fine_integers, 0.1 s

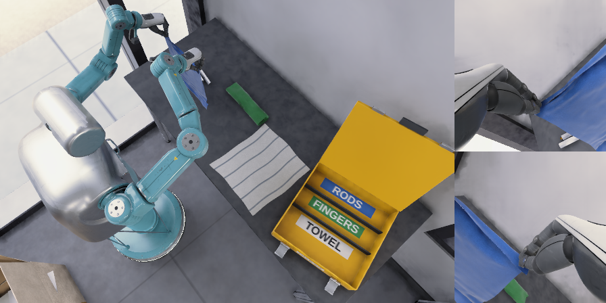R 602 67 337, 24 4 -97, 96 13 25, 0, tips 16 40 124, 21 46 124, 8 49 126. L 599 292 337, 25 -2 -97, -96 8 -25, 0, tips 14 -45 125, 21 -49 125, 5 -46 125. Base. Camera 230 -642 1339, 21 33 -92, 77 -63 -4
60175,6704,33740,19481,22396,2821,0,1560,3954,12439,2098,4625,12429,795,4920,12596,59879,29242,33737,-19999,21757,-2789,0,1394,-4455,12498,2139,-4870,12515,486,-4565,12506,0,0,0

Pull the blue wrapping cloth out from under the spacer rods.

60186,6671,33727,19483,22393,2820,2,1883,7009,10996,1853,2787,11488,479,3775,11921,59879,29244,33741,-19999,21755,-2785,0,1861,-7692,10955,1850,-2731,11396,500,-3600,11915,9,15,0
